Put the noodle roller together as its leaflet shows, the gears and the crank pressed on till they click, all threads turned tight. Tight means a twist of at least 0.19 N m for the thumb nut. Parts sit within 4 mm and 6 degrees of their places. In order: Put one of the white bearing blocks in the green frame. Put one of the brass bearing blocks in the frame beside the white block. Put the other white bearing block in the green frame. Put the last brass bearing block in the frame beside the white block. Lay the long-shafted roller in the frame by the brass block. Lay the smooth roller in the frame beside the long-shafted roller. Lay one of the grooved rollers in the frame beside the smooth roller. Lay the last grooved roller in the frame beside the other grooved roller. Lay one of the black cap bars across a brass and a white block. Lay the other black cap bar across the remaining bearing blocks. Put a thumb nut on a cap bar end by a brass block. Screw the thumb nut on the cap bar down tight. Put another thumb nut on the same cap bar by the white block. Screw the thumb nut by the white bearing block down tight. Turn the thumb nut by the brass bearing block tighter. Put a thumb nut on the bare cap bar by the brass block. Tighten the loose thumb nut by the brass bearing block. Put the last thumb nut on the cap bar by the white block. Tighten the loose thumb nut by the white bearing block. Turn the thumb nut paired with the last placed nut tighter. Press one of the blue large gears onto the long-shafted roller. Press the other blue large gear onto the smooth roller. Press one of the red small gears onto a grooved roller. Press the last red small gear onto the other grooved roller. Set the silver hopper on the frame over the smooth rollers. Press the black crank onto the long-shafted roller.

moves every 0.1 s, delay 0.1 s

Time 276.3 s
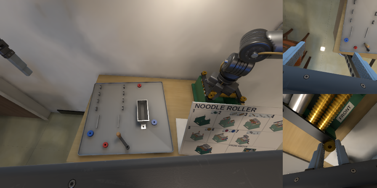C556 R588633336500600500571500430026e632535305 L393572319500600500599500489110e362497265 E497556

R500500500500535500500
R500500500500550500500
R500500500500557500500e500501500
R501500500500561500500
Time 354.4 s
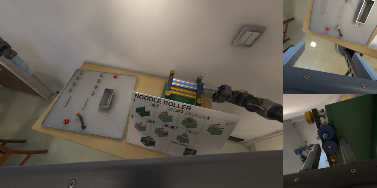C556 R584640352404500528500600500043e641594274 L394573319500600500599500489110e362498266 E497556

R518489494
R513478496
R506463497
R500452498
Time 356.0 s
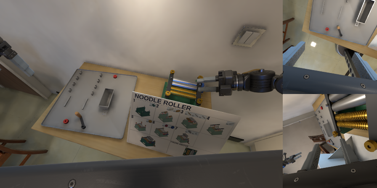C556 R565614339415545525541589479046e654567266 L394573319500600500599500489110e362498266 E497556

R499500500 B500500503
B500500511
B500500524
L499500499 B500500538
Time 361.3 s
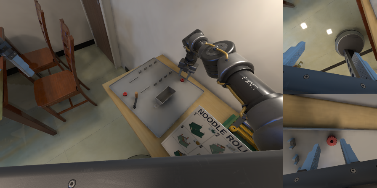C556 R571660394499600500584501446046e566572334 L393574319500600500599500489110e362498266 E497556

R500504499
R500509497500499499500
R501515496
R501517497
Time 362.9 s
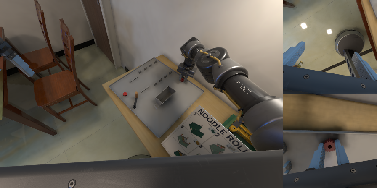C556 R572668393500600500585500447024e565577333 L393574319500600500599500489110e362498266 E497556

hold
R500491500
R501483498
R501481494500500502500e530481503
R499485490500499504500e548482500
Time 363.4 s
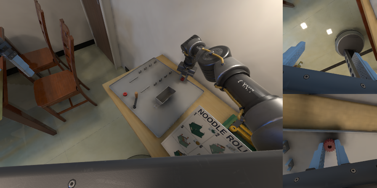C556 R572665393500600501585500447024e566575333 L393574319500600500599500489110e362498266 E497556

R499483491501499505500e554485495
R499483491501499506500e546491491
R499485490501499506500
R498484485502498508500
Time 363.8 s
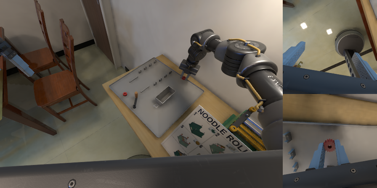C556 R571658390495600502585505448024e585569332 L393573319500600500599500489110e362498266 E497556

R496480474504498513500e565507474
R497475466506497517500e574512462
R499469460507497521500
R497464452508496525500
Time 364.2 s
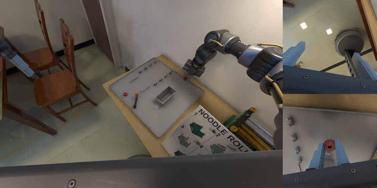C556 R570650380479598507584521451024e610570322 L394574319501600500599499489110e363498266 E497556

R495460446509495528500
R494457443510494529500
R495458445510495528500
R496460448510496526500
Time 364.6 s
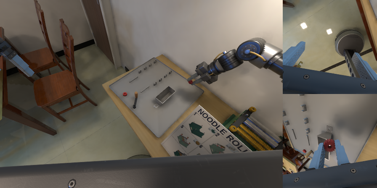C556 R569635361447583516574554461024e637572298 L393573319500600500599500489110e362498266 E497556

R497467458508497522500
R497476470506497516500
R497487483503498510500
R498495493
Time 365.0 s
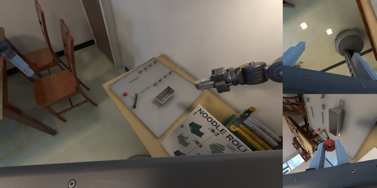C556 R568621344425563522556578472024e651568275 L393573319500600500599500489110e362498267 E497556

hold
hold
hold
hold
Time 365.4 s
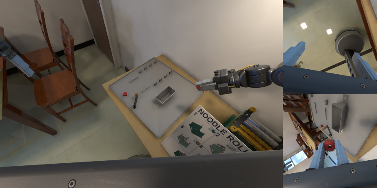C556 R568620342423559522553580473024e652567272 L393573319500600500599500489110e362498266 E497556

hold
B500500497
B500500489
B500500476
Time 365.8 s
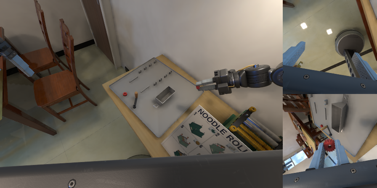C556 R568620342423559522553580472024e652567272 L393573319500600500599500489110e362498266 E497556

B500500462
R502500499 L503499501 B500500451
R503500499 B501500442
B501500434
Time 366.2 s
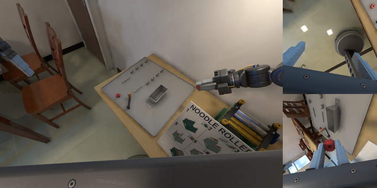C556 R568620342423559522553580472024e652567272 L394573319500600500599500489110e362498266 E497556

B500500427
L500500500 B500500424
B500500421
B500500421
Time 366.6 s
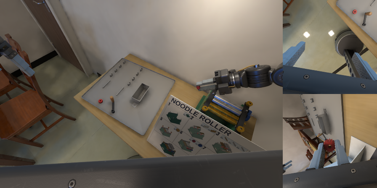C556 R568620342423559522553580472024e652567271 L394573319500600500599500489110e362498266 E497556

B500500425
B501500430
B501500436
B500500446
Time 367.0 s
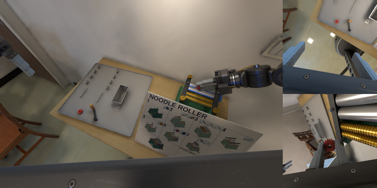C556 R568620342422559522553580472024e652567272 L394573319500600500599500489110e362498266 E497556

B500500457
B500500469
R498500500 L498500499 B500500481
hold
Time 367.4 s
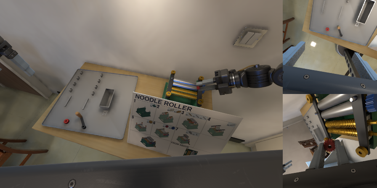C556 R568620342422559522553580473024e652567272 L394573319500600500599500489110e362498267 E497556

L498500499
R499499500
L500500499
hold
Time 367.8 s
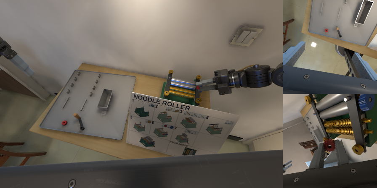C556 R568620342423559522553580472024e652567272 L394573319500600500599500489110e362498266 E497556

hold
hold
hold
R508500500
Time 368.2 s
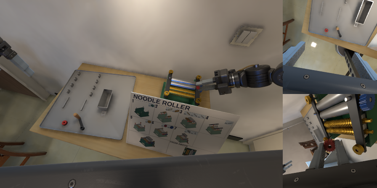C556 R568620342422559522553580472024e652567272 L394573319500600500599500489110e362498266 E497556

R517500501
R526499501501500502500
R529499501501499503500
R526499501502499504500
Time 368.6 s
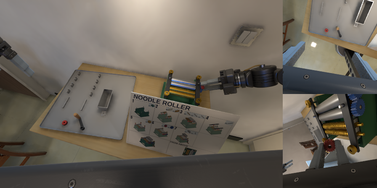C556 R575619342422558522552581473024e653565269 L394573319500600500599500489110e362498266 E497556

R520502501502499505500
R515510501505499510500
R515520502507499517500
R516532502511498524500
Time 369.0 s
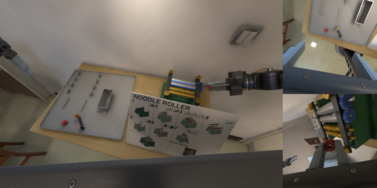C556 R583622343415548523544587478024e655564266 L394573319500600500599500489110e362498266 E497556

R516539502513498528500
R514539501513499526500
R510532500511500521500
R502520500507500514500
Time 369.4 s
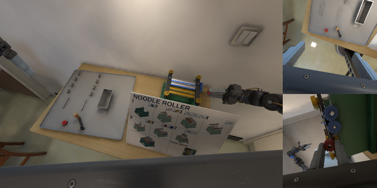C556 R589636343404512526511599494024e650580267 L393573319500600500599500489110e362498266 E497556

R495511501504500508500
hold
R497502501
hold
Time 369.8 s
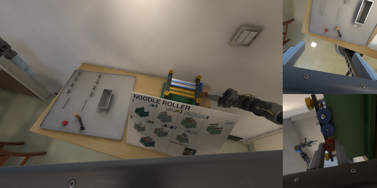C556 R589640344403501526501600499024e645591269 L394573319500600500599500489110e362498266 E497556

hold
hold
hold
R498499499
R496499498
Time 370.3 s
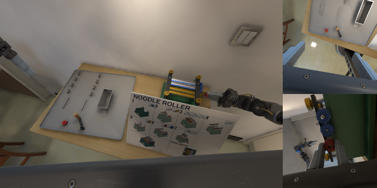C556 R588640344403501526501600499024e645592269 L394573319500600500599500489110e362498266 E497556

R495500498
R495500498
R495500497
R494500497
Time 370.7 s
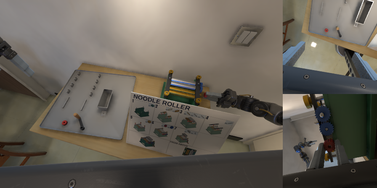C556 R586640343403501526501600499024e645592268 L394573319500600500599500489110e362498266 E497556

R494500497
R494500498
R495500499
R496499500
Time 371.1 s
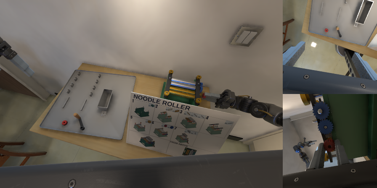C556 R584640342403501526501600499024e645592267 L394573319500600500599500489110e362498266 E497556

R497499501
R497500501
hold
R498500501
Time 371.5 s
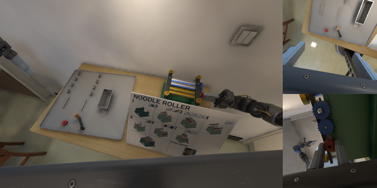C556 R583640342403501526501600499024e645592267 L394573319500600500599500489110e362498266 E497556

R496500501
R495500501
R494500501
R494499501
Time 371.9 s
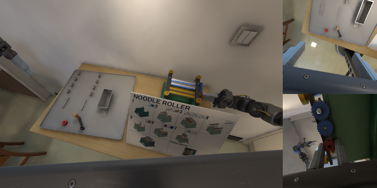C556 R581640343403501526501600499024e645592268 L394573319500600500599500489110e362498266 E497556

hold
R499499500501500501500
hold
hold
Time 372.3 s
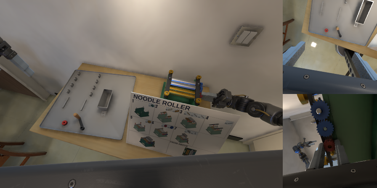C556 R580640343404500526500600500024e645593268 L394573319500600500599500489110e362498266 E497556

R499499500500500500500
R498500500
R497500501
R495499501
R495499501
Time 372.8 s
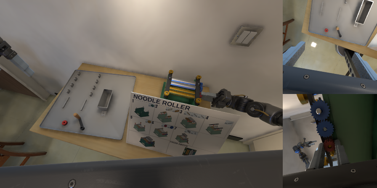C556 R579640343404500526500600500024e644593268 L394573319500600500599500489110e362498266 E497556

R494500501
R493500501
R491499502
R489499502
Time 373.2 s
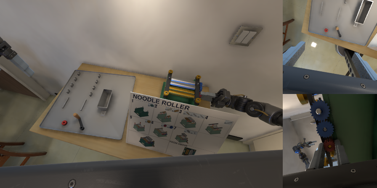C556 R579640344404500527500600500024e643593268 L393573319500600500599500489110e361498266 E497556

hold
hold
R489499502
L496501500
hold
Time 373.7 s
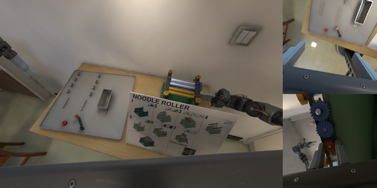C556 R578640344404500527500600500024e643593268 L393573319500600500599500489110e361498266 E497556

R490499502
R493499501 L497502501
R495499500
R498499499
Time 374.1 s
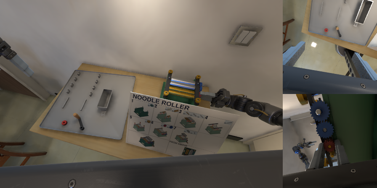C556 R578640344404500527500600500024e643593269 L393573319500600500599500489110e361498266 E497556

R501499498
R502499498
R503499498500500500500 L500500500
L501499500
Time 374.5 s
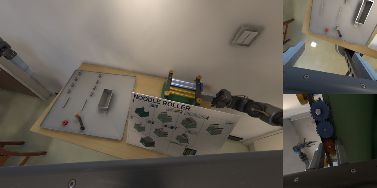C556 R580640343404500527500600500024e645593268 L394573319500600500599500489110e362498266 E497556

R502499499
L501500500
hold
R500500499
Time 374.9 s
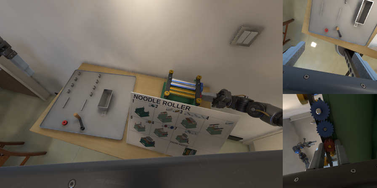C556 R580640343404500527500600500024e645593267 L394573319500600500599500489110e362498266 E497556

hold
hold
hold
R500499499 L499499499
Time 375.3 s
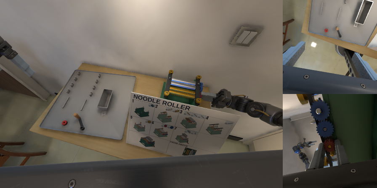C556 R580640343404500527500600500024e644593268 L394573319500600500599500489110e362498266 E497556

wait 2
L500500499
hold
R500499499500500500514
hold
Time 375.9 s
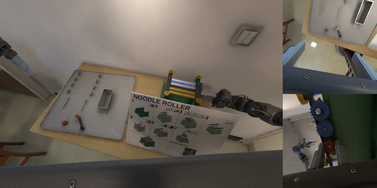C556 R580640343404501527501600500024e645593267 L394573319500600500599500489110e362498266 E497556

hold
R500500500
hold
hold
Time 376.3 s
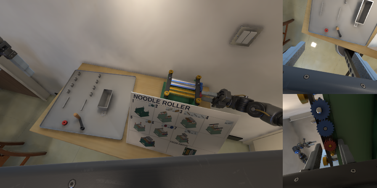C556 R580640343404501527501600500038e645593268 L394573319500600500599500489110e362498266 E497556

hold
hold
R510499497
R518497495501500498500
R518490495502499492500
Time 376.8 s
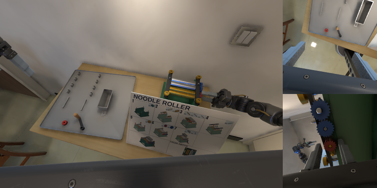C556 R581640343404501527501600500038e645593267 L394573319500600500599500489110e362498266 E497556

R510482497503499485500
R502470501506498475500
R495463502507496467500
R484466506507493463500
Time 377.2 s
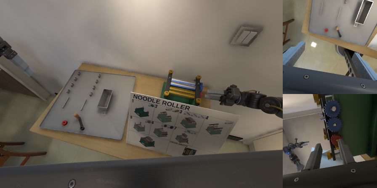C556 R585633342405518526520598504038e651579266 L394573319500600500599500489110e362498266 E497556

R472475510506492463503
R459488516505490465500
R449497521504489467500
R443503524503489470500
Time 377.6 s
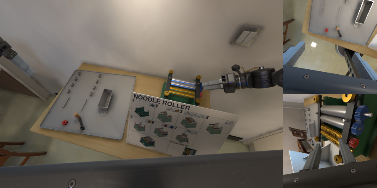C556 R575623346423560521563576517041e652568273 L394573319500600500599500489110e362498267 E497556

R440504525502489471500e446502587
R439503524500488471500e433484591
R440502524499487471503e420465588
R440502523498487472500e408450579
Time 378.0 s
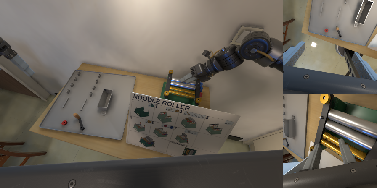C556 R551624355450585513584545531041e631568306 L394573319500600500599500489110e362498266 E497556

R441504523497487472504e396441565 Le500500500
R446509521496487474500e389448549
R451516520496488477500e388459531
R463529515497492484500e409481515
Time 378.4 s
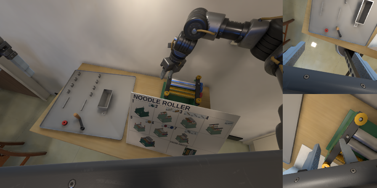C556 R528626364484599503587513547045e591548332 L394574319500600500599500489110e362498266 E497556

R475538510499495490500e433504507
R488536505499498496500
R496530501
R500519500
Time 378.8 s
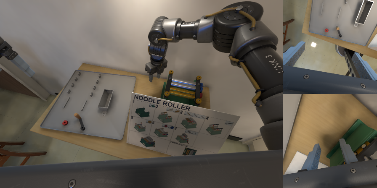C556 R517640369501600500584500555045e563547336 L394575319500600500599500489110e363498267 E497556

hold
hold
hold
R500500499
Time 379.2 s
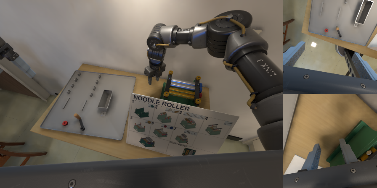C556 R516644369500600500584500554045e561550336 L394575319500600500599500489110e362499266 E497556

B500500502
B500500510
B500500521
R498500499 B500500533
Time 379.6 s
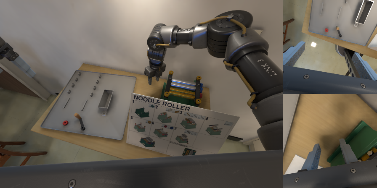C556 R516644369500600499584500554045e561550336 L394575319500600500599500489110e361499266 E497556

R497499499 L497500498 B500500543
B500500553
B500500561
R499500500500499500500 L500500499 B500500568
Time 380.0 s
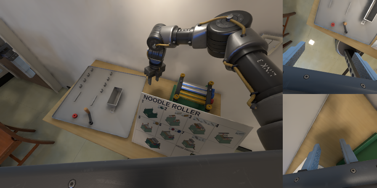C556 R516644369500600499584500554045e561551336 L393575319500600500599500489110e362499266 E497556

B500500573
L499500499 B500500578
B499500580
B499500582
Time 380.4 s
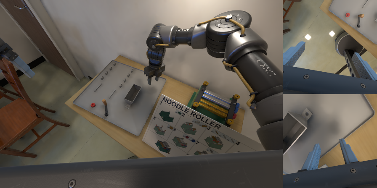C556 R516644369500600499583501555045e561551336 L393575319500600500599500489110e362499266 E497556

B500500579
B500500579
B500500574
B500500569
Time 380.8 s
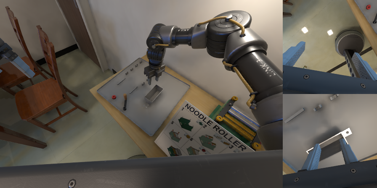C556 R516644369500600499583500555045e561551337 L393575319500600500599500489110e362499266 E497556

B500500562
B500500554
B500500544
R502500500 L502499500 B500500534
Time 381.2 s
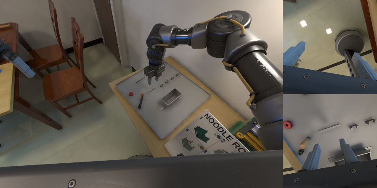C556 R516644369500600499583500555045e561551337 L393575319500600500599500489110e362499266 E497556

L503500501 B500500524
R502500500 B500500513
R502500500 L502500501
hold
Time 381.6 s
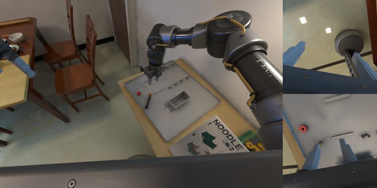C556 R516644369500600499583500555045e561551337 L394575319500600500599500489110e362499267 E497556

hold
hold
hold
R498500499
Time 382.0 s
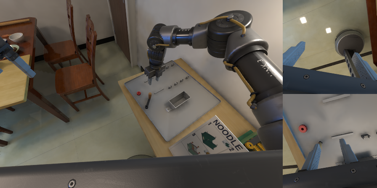C556 R516644369500600499583500555045e561551336 L394575319500600500599500489110e362499266 E497556

R491504498
R482508497
R468514495
R459517493
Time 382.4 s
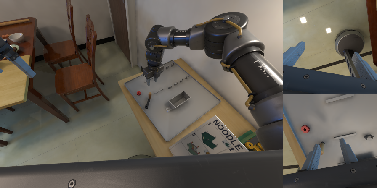C556 R513646369500600499583501555045e558552336 L394575319500600500599500489110e362499267 E497556

R459517493
R468514495
R477514496
R483516496
